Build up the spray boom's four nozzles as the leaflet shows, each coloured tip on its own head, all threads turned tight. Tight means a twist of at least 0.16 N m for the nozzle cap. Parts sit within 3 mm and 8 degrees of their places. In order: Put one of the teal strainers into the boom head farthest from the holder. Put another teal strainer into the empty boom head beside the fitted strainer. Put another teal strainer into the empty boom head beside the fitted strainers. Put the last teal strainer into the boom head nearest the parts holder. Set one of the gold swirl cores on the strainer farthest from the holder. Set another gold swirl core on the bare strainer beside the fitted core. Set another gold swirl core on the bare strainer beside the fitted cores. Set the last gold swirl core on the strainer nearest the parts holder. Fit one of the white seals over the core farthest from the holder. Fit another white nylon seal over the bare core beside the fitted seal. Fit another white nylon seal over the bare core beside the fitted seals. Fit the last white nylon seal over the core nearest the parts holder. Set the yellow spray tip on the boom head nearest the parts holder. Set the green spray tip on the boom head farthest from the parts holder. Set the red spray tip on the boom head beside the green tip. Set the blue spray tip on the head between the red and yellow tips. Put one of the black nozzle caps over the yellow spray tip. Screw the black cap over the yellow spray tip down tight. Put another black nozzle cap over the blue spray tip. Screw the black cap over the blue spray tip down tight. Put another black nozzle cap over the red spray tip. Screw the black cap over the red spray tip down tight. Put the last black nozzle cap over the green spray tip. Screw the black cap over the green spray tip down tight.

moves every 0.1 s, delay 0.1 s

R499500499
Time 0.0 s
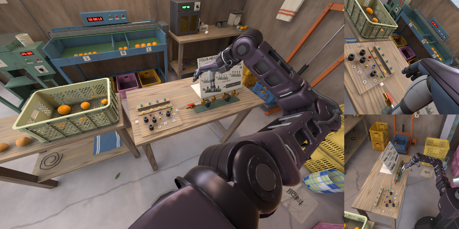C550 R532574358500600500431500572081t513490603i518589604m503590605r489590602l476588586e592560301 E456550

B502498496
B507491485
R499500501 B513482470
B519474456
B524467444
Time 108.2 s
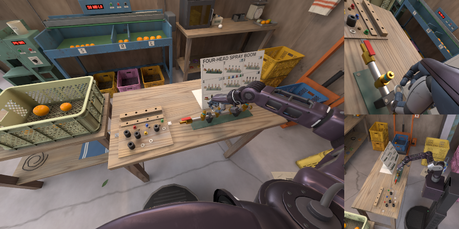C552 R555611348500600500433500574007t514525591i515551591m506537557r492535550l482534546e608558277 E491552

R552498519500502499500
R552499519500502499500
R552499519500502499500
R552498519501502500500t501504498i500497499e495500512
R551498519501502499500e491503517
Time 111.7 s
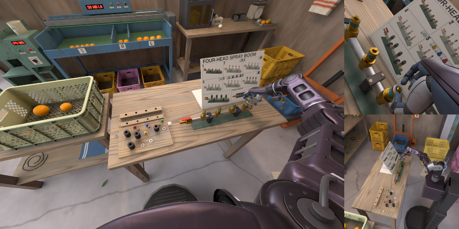C552 R607616367500600500437500578012t515522591i514556592m506537557r492535550l482534546e599563290 E491552

R473483490500498500500m500500504r500500502l500500501
R460489485500497500500l500500501
R451495481500496500500r500500502l500500501
R447499480500496500500l500500501
R445501480500496501500l500500501
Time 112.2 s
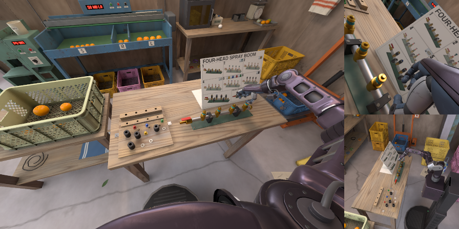C552 R589610361501600500434501575015t514520591i514559592m506537562r492535554l482534548e607558279 E491552

R445501481500496501500m500500501r500499501l500500501
R446501481500496501500l500500501
R447501481500496500500r500499501l501499502
R446502480500496500500e498499505
R446502481500497501500
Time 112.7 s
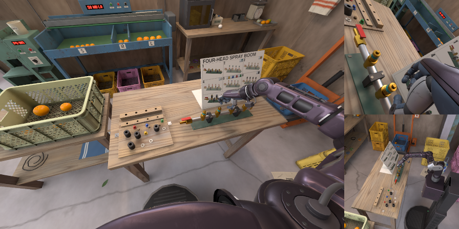C552 R564610352501600500429500571015t514520591i514559592m506537562r492534555l482533549e608558277 E491552

R446501481500497501500
R447502481499496500500
R446503481499496500500
R447505481500497501500
R448508481500497501500
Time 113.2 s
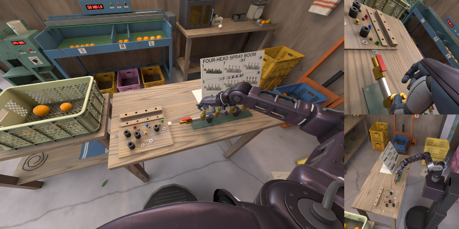C552 R534612341501600500424501565015t514520591i514559592m506537563r492533555l483533550e602562286 E491552

R448511481500496500500
R447512481500496500500e475516527
R448512481500496500500
R448512481500496500500
R448513481500497500500
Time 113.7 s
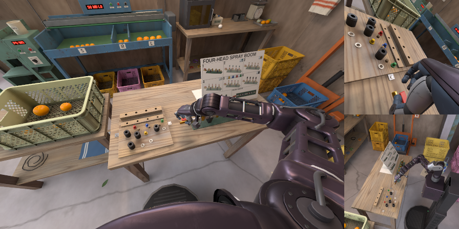C552 R509617332500600500421500561015t514520591i514559592m506537563r492533555l483533550e591569297 E491552

R448513481500497500500
R448513481500496500500
R449513481500496501500
R454513483500497501500e459517512
R462513486500498500500
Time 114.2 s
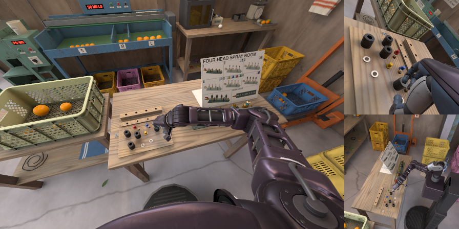C552 R480625321500600500416500555015t514520591i514559592m506537563r492533555l483533550e565583309 E491552

R474512490501498500500
R485511494
R494507497500499500500
hold
R499500499
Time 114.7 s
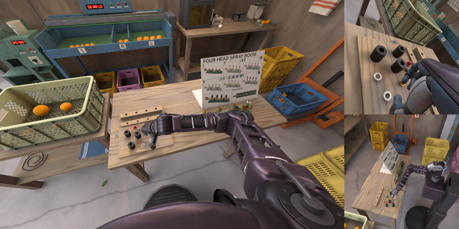C552 R471630318500600500415500553015t514520591i514559592m506537563r492533555l483533550e558587310 E491552

hold
R499500499
R500505499
R500511499
R500517500
R499520500
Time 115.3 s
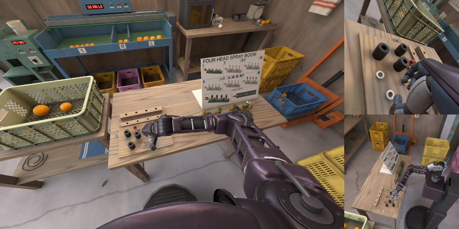C552 R471633318500600500415500553015t514520591i514559592m506537563r492533555l483533550e558588309 E491552

R499519499
R499516499
R500510499
R500506499t500505500i500495500
hold
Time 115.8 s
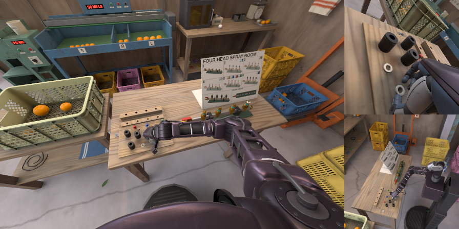C552 R471641318500600500415500553014t514521591i514558592m506537563r492533555l483533550e558592306 E491552

Ri500495500
R499501500500499500500i500495500
hold
R500501499t500497500i500499500
Rt500500499i500499499m500500499r500500499l500500499
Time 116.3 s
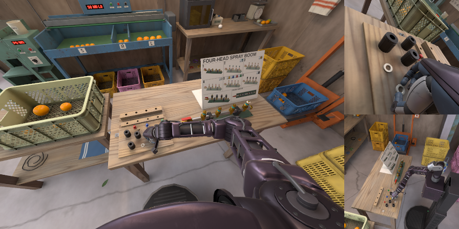C552 R471641318500600500415500552007t514525591i515552592m506537563r492533555l483533550e558592307 E491552

Rm500500497r500500498l500500498
Rt500502499i500497499r500500497
Rm500500497l500500498
R499497500m500500497r500500498l500500498
R499493500t500502500
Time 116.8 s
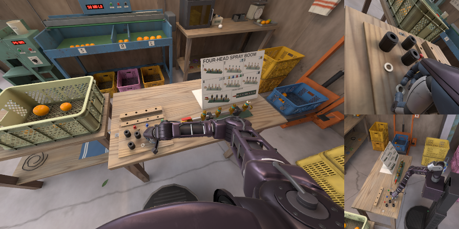C552 R471641318500600500415500552007t514525590i515552591m506537558r492533552l482533548e558592307 E491552

R499486500r500501498l500501498
R499479499i500497499
R501473500
R505469502e506481509
R518471506t501503498m500500499r499501500e518477506
